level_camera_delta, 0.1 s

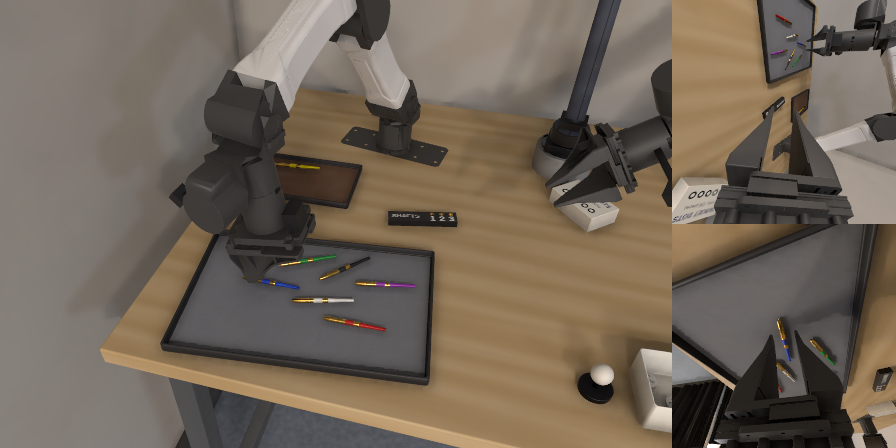R -118 571 581, 16 99 -3, 26 -1 97, 28. L 288 451 599, -86 51 4, -47 -82 32, 26. Camera 1398, 0 64 77, 100 0 0

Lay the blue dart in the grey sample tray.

R502476504501500499503 L500500500500500500500
